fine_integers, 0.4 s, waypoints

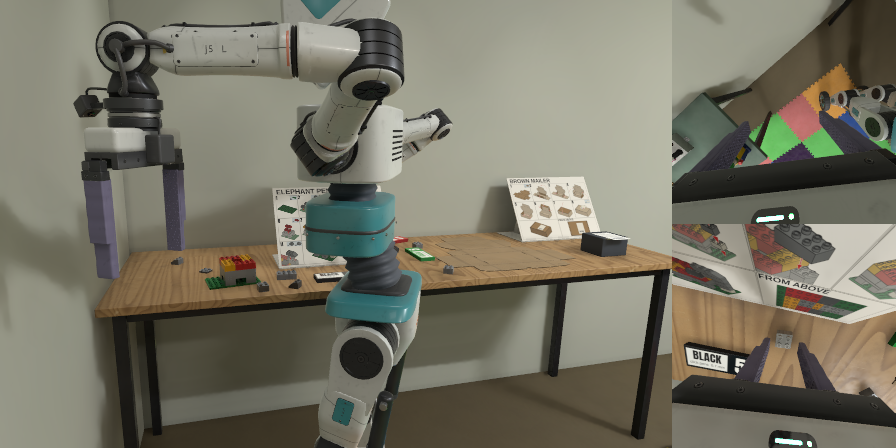R 86 -433 829, -8 12 -99, -83 -56 0, 52. L 186 597 1092, 0 0 -100, 0 -100 0, 128. Base. Camera -221 1113 1257, 26 -95 -20, -96 -27 1
8636,-43275,82862,-27140,14355,1891,5156,18553,59678,109163,-31415,0,-1,12800,0,0,0

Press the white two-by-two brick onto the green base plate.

8680,-43155,80574,-27171,14315,1906,5156,18555,59671,109163,-31415,1,0,12800,1,0,1
